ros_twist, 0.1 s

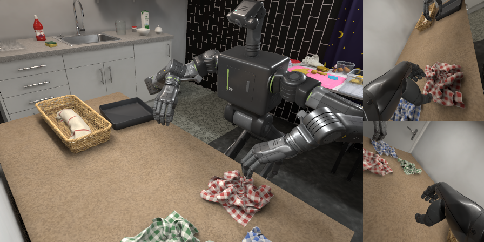R 501 -37 144, 22 15 -96, 80 54 26, 45, tips 15 17 125, 21 77 125, 4 77 125, -13 78 121, -28 80 110. L 468 355 130, 3 -4 -100, -60 80 -5, 50, tips 15 -14 124, 21 -79 125, 4 -80 126, -12 -80 122, -28 -82 109. Base. Camera 1006 583 603, -59 -64 -50, -75 66 4

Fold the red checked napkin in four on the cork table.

right_twist: {linear: {x: -0.086, y: 0.174, z: -0.036}, angular: {x: 0.01, y: -0.05, z: 0.24}}
right_gripper: {position: 0.045}
right_thumb: {thumb_x: 0.000, thumb_y: 0.000, thumb_z: 0.000}
right_index: {index_x: 0.000, index_y: 0.000, index_z: 0.000}
right_middle: {middle_x: 0.000, middle_y: 0.000, middle_z: 0.000}
right_ring: {ring_x: 0.000, ring_y: 0.000, ring_z: 0.000}
right_little: {little_x: 0.000, little_y: 0.000, little_z: 0.000}
left_twist: {linear: {x: -0.048, y: 0.016, z: -0.028}, angular: {x: 0.05, y: 0.04, z: -0.33}}
left_gripper: {position: 0.050}
left_thumb: {thumb_x: 0.000, thumb_y: 0.000, thumb_z: 0.000}
left_index: {index_x: 0.000, index_y: 0.000, index_z: 0.000}
left_middle: {middle_x: 0.000, middle_y: 0.000, middle_z: 0.000}
left_ring: {ring_x: 0.000, ring_y: 0.000, ring_z: 0.000}
left_little: {little_x: 0.000, little_y: 0.000, little_z: 0.000}
cmd_vel: {linear: {x: 0.000, y: 0.000}, angular: {z: 0.00}}
